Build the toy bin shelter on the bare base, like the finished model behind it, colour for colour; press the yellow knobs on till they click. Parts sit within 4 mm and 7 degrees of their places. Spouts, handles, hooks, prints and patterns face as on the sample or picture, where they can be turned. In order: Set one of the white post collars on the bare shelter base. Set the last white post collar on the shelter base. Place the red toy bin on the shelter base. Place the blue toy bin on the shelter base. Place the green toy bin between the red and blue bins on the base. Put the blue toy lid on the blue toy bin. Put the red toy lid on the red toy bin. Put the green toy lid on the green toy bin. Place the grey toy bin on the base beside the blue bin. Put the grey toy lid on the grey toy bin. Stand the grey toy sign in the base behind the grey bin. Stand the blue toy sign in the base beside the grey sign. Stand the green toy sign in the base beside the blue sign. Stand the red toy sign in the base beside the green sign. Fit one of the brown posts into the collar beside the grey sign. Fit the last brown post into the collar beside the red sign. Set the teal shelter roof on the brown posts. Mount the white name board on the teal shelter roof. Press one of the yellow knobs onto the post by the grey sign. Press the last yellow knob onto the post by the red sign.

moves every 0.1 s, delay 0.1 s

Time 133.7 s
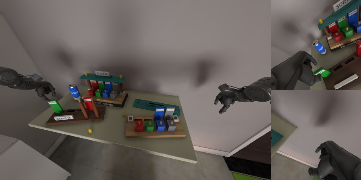C535 R619596340500600500535500594037t515511624i515583626m506543574r490540566l479539559e634552242 L372588355501600500509500400018t515476624i515430625m507456574r490460566l479461560e364557255

hold
L501499499
hold
hold
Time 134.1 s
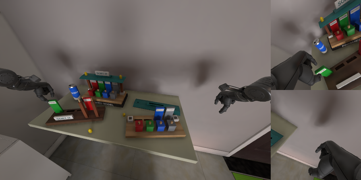C535 R619596340500600500535500594037t515511624i515583626m506543574r490540566l479539559e634552242 L371589355500600500509500400018t515476624i515430625m507456574r490460566l479461560e364556255

hold
L501499500
hold
hold
L501499500
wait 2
L500507500500499500500t500495500i499503500
L500515501
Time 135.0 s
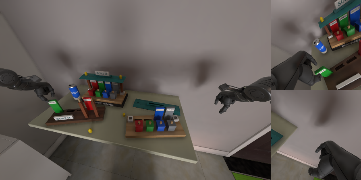C535 R619596340500600500535500594037t515511624i515583626m506543574r490540566l479539559e634552242 L371589355500600500510500400018t515476624i515430625m507456574r490460566l479461560e364556255

L500519500t500495500i500504500
L500515500t500496500i500504500
L500508499t500496500i500504500
L500503499t500496500i500504500
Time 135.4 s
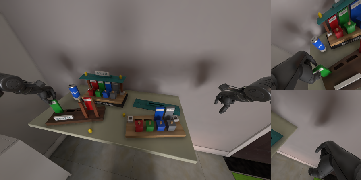C535 R619596340500600500535500594037t515511624i515583626m506543574r490540566l479539559e634552242 L371595356500600500510500401010t515470624i515434625m507456574r490460566l479461560e364557254

Lt500496500i501504500
Lt500496500i501504500
Lt500496500i500504500
L500496500t500496500i500504500
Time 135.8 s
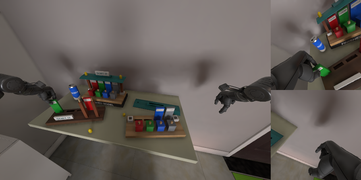C535 R619596340500600500535500594037t515511624i515583626m506543574r490540566l479539559e634552242 L371596355500600500510500401002t515465624i516439625m507456574r490460566l479461560e363557254

L500485500t500498500
L501474497t500496499i500504499r500500499l500500499
L504468483t501492497i502508497m500500498r500500497l501499498
L509470468500501500500t501489496i502511496m500500497l501499497
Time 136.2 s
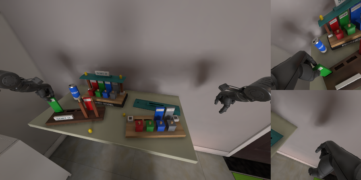C535 R619596340500600500535500594037t515511624i515583626m506543574r490540566l479539559e634552242 L371590355500600500510500401000t515464625i516441626m507456574r490460566l478461559e364557254

L522478461m500500497r500500497
L538486464500501500500t501488496m500500497r500500497l501500498
L551494473m500500497r500500497l500500498
L556499481499501500500m500500497r500500497l500500498
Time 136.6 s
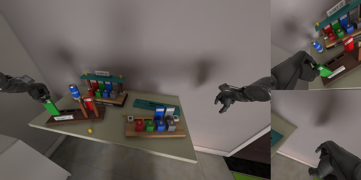C535 R619596340500600500535500594037t515511624i515583626m506543574r490540566l479539559e634552242 L384582340500600501509501400000t515463624i516441625m507456569r490460561l479460556e361556245

L559502487
L559501490499502499500m500500497r500499497l500499498
L559500493e505495524
L560500495500501500500m500500497r500499498l500499498e507493531
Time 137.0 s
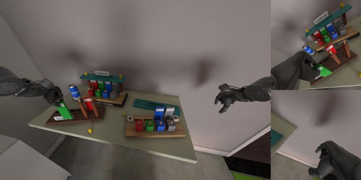C535 R618596340500600500535500594037t515511624i515583626m506543574r490540566l479539559e634552242 L405582335500600500508500400000t515463624i516441625m507456566r490459559l479460553e362556248

L560500497500501500500e511491537
L559502499m500499498r500499498l500499498e515493542
L559500500500501500500e519493545
L559500501500502500500e524490547
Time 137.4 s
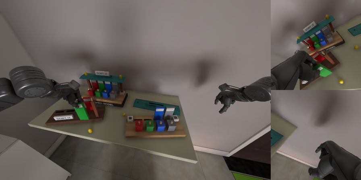C535 R618596340500600500535500594037t515511624i515583626m506543574r490540566l479539559e634552242 L432583334500600500506500400000t515463624i516441625m507455563r490458556l478458551e368552267

L559500502
L559501502
L559500503500501499500
L558500504
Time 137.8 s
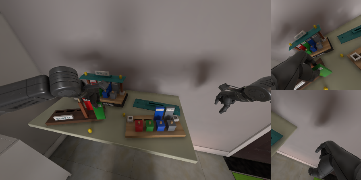C535 R618596340500600500535500594037t515511624i515583626m506543574r490540566l479539559e633552242 L456583334500600500505500400000t515463624i516441625m507455563r490458556l478458551e382548286

L558500504e547492541
L558501503500501500500e551489537
L558500503
L557501503501502500500
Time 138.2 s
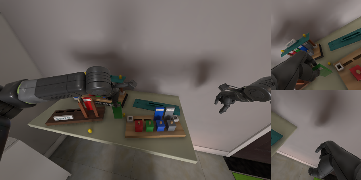C535 R618596340500600500535500594037t515511624i515583626m506543574r490540566l479539559e633552242 L480584336500600500503500400000t515463624i516441625m507455563r490458556l478458551e402545301

L557501503
L557503503
L557506503500501499500e558499516
L555509503e553499511
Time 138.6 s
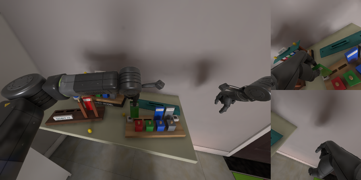C535 R618596340500600500535500594037t515511624i515583626m506543574r490540566l479539559e633552241 L501585337500600500502500400000t515463624i516441625m507455563r490458556l478458551e419544308

L545513502
L532514501
L515510500
L504502500
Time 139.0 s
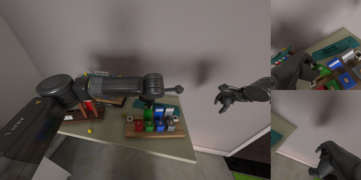C535 R618597340500600500535500594037t515511624i515583626m506543574r490540566l479539559e633552242 L518591338500600500501500400000t515463624i516441625m507455563r490458556l478458551e438547312

hold
hold
L499499499500501500500
L499499499
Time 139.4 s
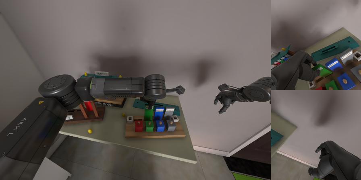C535 R618596340500600500535500594037t515511624i515583626m506543574r490540566l479539559e633552242 L518591338500600500501500400000t515463624i516441625m507455563r490458556l478458551e438547312

hold
L498499498501499500500
L498500496503497501500
L498502495503496501500
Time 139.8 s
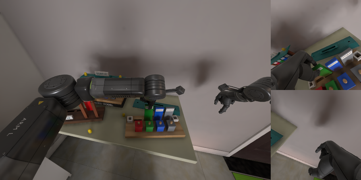C535 R618596340500600500535500594037t515511624i515583626m506543574r490540566l479539559e633552242 L518591338500600501502501400000t515463624i516441625m507455563r490458556l478458551e438547312

L499504496
L499505498
L499505499
L499504499
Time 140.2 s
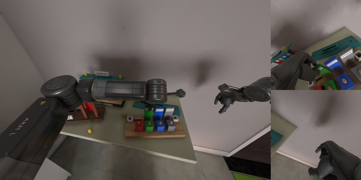C535 R618596340500600500535500594037t515511624i515583626m506543574r490540566l479539559e633552242 L518593337499600503504503400000t515463624i516441625m507455563r490458556l478458551e439547312

L499504499
L499505499
L499505499t502489497r499499500
L499503499
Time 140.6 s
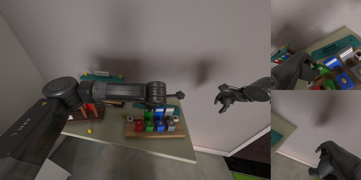C535 R618596340500600500535500594037t515511624i515583626m506543574r490540566l479539559e633552242 L518596337499600503504503400000t515463624i516441625m507455563r490458556l478458551e439549312

hold
L499500499
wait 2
L499499499t501495498i501505498
Lt500501500i500501500
Li500499500
Lt500501500i500499500
Lt500502500i500498500
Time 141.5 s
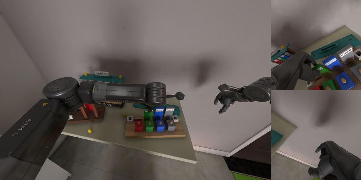C535 R618596340500600500535500594037t515511624i515583626m506543574r490540566l479539559e633552242 L518596337499600503504503400002t515464624i516439625m507455563r490457556l478458551e439549312

L499496499t500503500i499497500
L499485499t500510500i499492500m500502503r500500503l500501503
L495474500t500511500i499492500m500501503r500501504
L478473504t500508500m499501507r500502507l501502506e481486497
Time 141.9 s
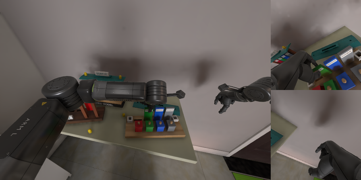C535 R618596340500600500535500594037t515511624i515583626m506543574r490540566l479539559e633552242 L518593337499600503504503400011t515471624i515434625m507456565r490458558l478459552e439548312

L459478508500499500500m499500506e464489495
L445485511m500500506r500499503l500500503e452495492
L441488512m500501503r500500502l500500502e448498488
L441491512499499500500m500500502r500500502e449500485
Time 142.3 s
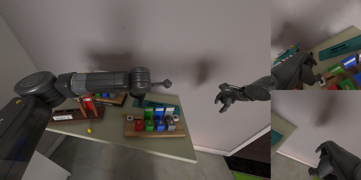C535 R618596340500600500535500594037t515511624i515583626m506543574r490540566l479539559e633552241 L501584341499600503505503400018t515476624i515430625m506457572r490459563l478460557e426543309

L442492512m500500502e451500482
L442493512499499500500r500501501l501500501
L441492513500499500500r500501501
L441492513500498500500
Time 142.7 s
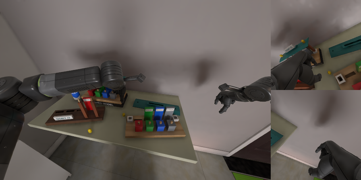C535 R618596340500600500535500594037t515511624i515583626m506543574r490540566l479539559e633552242 L475581347499600502507502400018t515477624i515430625m506457574r490460566l479461559e401545300

L440492512
L441492512499499500500e464502472
L441493512
L441495513500499500500
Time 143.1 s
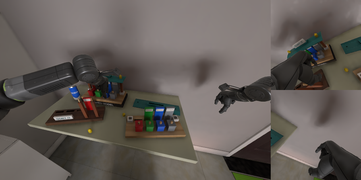C535 R618596340500600500535500594037t515511624i515583626m506543574r490540566l479539559e633552242 L455579352499600501508501400018t515477624i515430625m506457574r490460566l479461559e389546292

L442499512500499500500
L443509512500499500500
L447519511500499500500
L458524508500499500500
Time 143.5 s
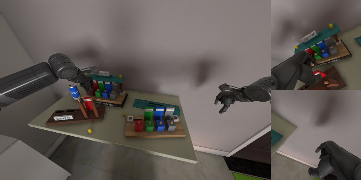C535 R618596340500600500535500594037t515511624i515583626m506543574r490540566l479539559e634552242 L430582359500600500509500400018t515477624i515430625m506457574r490460566l479461559e376551280

L470522506e489507485
L485514503
hold
L500500499
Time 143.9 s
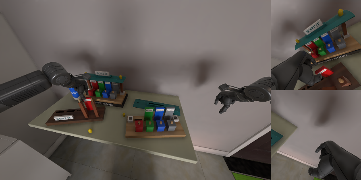C535 R619596340500600500535500594037t515511624i515583626m506543574r490540566l479539559e634552242 L422589361500600500510500400018t515477624i515430625m506457574r490460566l479461559e374553276

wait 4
L499499499
hold
hold
L500507499t500495500i500505500
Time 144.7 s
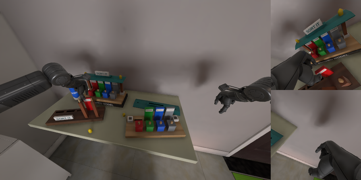C535 R618596340500600500535500594037t515511624i515583626m506543574r490540566l479539559e634552242 L422589360500600501510501400018t515477624i515430625m506457574r490460566l479461559e374553276

L500514499500499499500
L500518499t500495500i500506500
L500514499500500500500t500495500i500506500
L500509498t500496500i500506500
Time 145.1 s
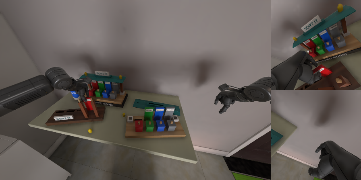C535 R618596340500600500535500594037t515511624i515583626m506543574r490540566l479539559e634552242 L422595360500600500510500401009t515470624i515436626m506457574r490460566l479461559e373556275

Lt500496500i501506500
Lt500495500i501506500
Lt500495500i501506500
Lt500499500i500504500
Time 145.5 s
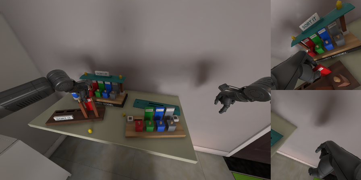C535 R618596340500600500535500594037t515511624i515583626m506543574r490540566l479539559e634552242 L422596360500600500510500401002t515466625i516442626m506457574r490460566l479461559e373556275

L499496500t501496498i501506498m500500499
L499486500t501491497i502509496m500500497r500500497l500500498
L501474501t501487495i502511495
L508468504t501488496m500500497r500500497l501500497
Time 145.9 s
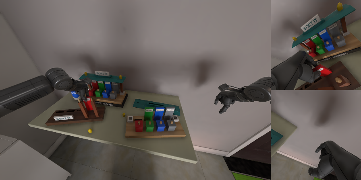C535 R618596340500600500535500594037t515511624i515583626m506543574r490540566l479539559e634552242 L422591360500600500510500401000t515466624i517444625m506457572r490460564l479461558e374555276

L518469509t501488496m500500497r500500497
L534477508500501500500i502511496m500500497l501499498
L548485504500502500500m500500497r500500497l500500498e523488527
L556491496500502500500e524489526
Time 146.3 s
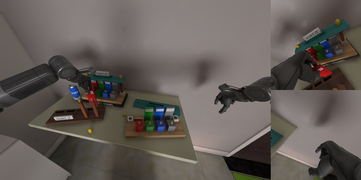C535 R619596340500600500535500594037t515511624i515583626m506543574r490540566l479539559e634552242 L431582363500600500509500400000t515465624i516444625m507457569r490460561l479460555e378552282

L557491489500502500500m500500497r500499497l500500498e525488524
L556491483500502500500
L554490480500502500500m500500497r500499498l500499498
L553493478500502500500
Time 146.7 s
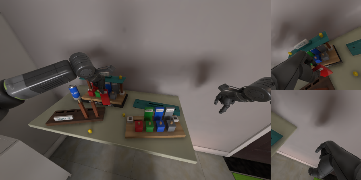C535 R618597340500600500535500594037t515511624i515583626m506543574r490540566l479539559e633552242 L454579359500600500507500400000t515465624i517444625m507457566r490459558l479460553e388547292

L552492478500502499500
L553492477500502499500t502489497m500499498r500499499l500499499e533486519
L553491476500502500500
L552491475500502500500
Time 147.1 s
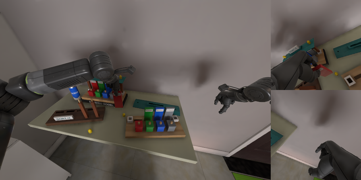C535 R618596340500600500535500594037t515511624i515583626m506543574r490540566l479539559e633552242 L479576348500600500504500400001t515465624i517444625m507456563r490458557l478459551e404541301

L551492476500502500500m500499500r499499499
L550497477500502500500
L547505479
L532522485499501499500e527504509
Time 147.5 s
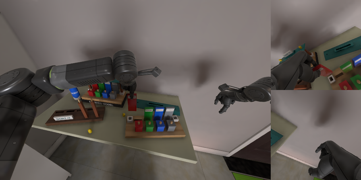C535 R618596340500600500535500594037t515511624i515583626m506543574r490540566l479539559e633552242 L497575340499600500501500400001t515465624i517444625m507455563r490458556l478458551e416539306

L515536492e511513506
L502539498e500518504
L498531499e499517503
L498517499e500511502
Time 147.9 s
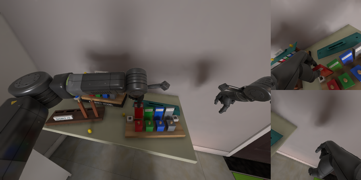C535 R618596340500600500535500594037t515511624i515583626m506543574r490540566l479539559e633552242 L503589337500600499501499400001t515465624i517444625m507455563r489458556l478458551e423545309

hold
hold
hold
hold
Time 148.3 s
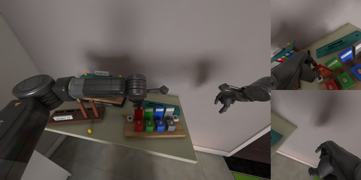C535 R618596340500600500535500594037t515511624i515583626m506543574r490540566l479539559e633552242 L503591337500600499501499400001t515465624i517444625m507455563r489458556l478458551e423546309

L498499499501500500500
hold
L498500500501497500500
L497501500501495500500
L498502500501496501500
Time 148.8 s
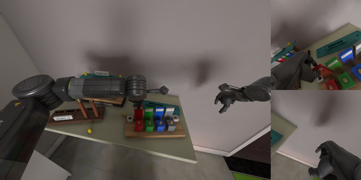C535 R618596340500600500535500594037t515511624i515583626m506543574r490540566l479539559e633552242 L503591337500600500502500400001t515465624i517444625m507455563r489458556l478458551e423546309

hold
L499502499
L498503499
L498504499
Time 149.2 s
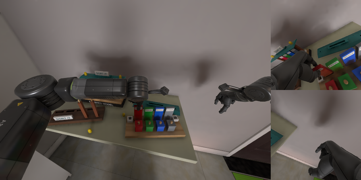C535 R618596340500600500535500594037t515511624i515583626m506543574r490540566l479539559e633552242 L502592338499600501506501400001t515465624i517444625m507455563r489458556l478458551e424546310

L499504499
L499505499
L499505499
L499505499
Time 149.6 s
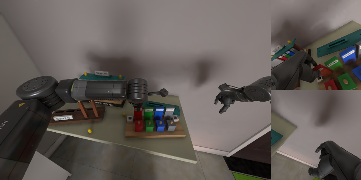C535 R618596340500600500535500594037t515511624i515583626m506543574r490540566l479539559e633552242 L502594338499600501506501400001t515465624i517444625m507455563r489458556l478458551e424547310

L499504499
hold
L499500499
hold
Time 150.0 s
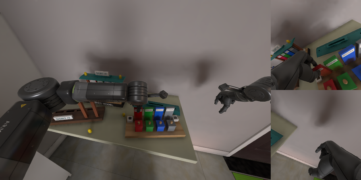C535 R618596340500600500535500594037t515511624i515583626m506543574r490540566l479539559e633552242 L502596338499600501506501400001t515465624i517443625m507455563r489458556l478458551e424548310

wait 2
Lt502491497i501508497
L499499499t501497499i500503499
Lt500501500i500499500
Lt500501500i500499500
Lt500502500i500498500
L499497499t500502500i500498500
L499486499t500506500i499493500m500501502r500501501l500501501
L496475499t500511500i499488500m500499504r501503503l500500503
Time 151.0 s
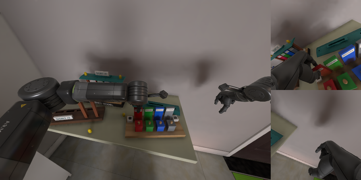C535 R618596340500600500535500594037t515511624i515583626m506543574r490540566l479539559e633552242 L502594338499600501506501400007t515469624i516439626m507455563r490458556l478459551e424548310

L482471500t500510500i499488500m500500505r500501506l500501504
L465474501m500503505r500501505l501503504e468489489
L451479503500499499500m500502507l501502504e455491483
L446483503r500500502l501501504
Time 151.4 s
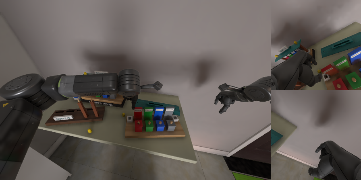C535 R618596340500600500535500594037t515511624i515583626m506543574r490540566l479539559e633552242 L491585339500600501506501400021t515479624i515427626m507457571r490460562l478461557e413543306

L444487503499499500500r500500502
L444489503r500500502
L444490504500499500500r500500502
L443490504500499500500r500500502
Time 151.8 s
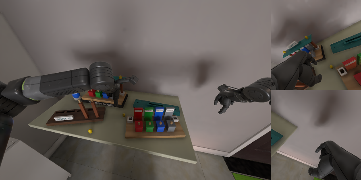C535 R618597341500600500535500594037t515511624i515583626m506543574r490540566l479539559e633552242 L469581341500600501507501400022t515479624i515427626m507457573r490460565l479461559e394545296

L442492503m499500501e460503466
L443493503500499500500
L443495503
L443497503500499500500
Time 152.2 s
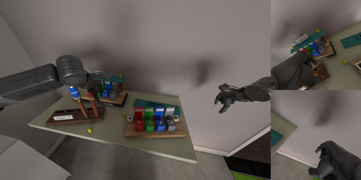C535 R618596340500600500535500594037t515511624i515583626m506543574r490540566l479539559e633552242 L446577343500600501508501400022t515479624i515427626m506457574r490460566l479461559e379546282

L443502503
L445506503500499500500
L455510503
L468512502
